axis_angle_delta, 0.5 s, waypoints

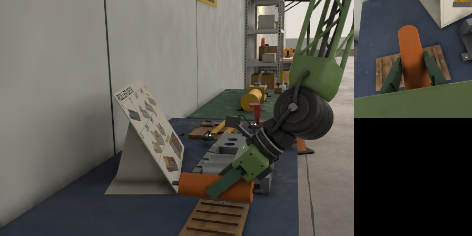R 942 45 79, 55 -47 -69, -64 -77 2, 48. Base. Camera 1278 673 384, -37 -90 -21, -92 39 -3

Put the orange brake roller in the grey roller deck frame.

position: -7.8 -9.4 2.6; rotation: -0.91 0.21 0.36 3.1; gripper: 3.9
base: 0.0 0.0 0.0
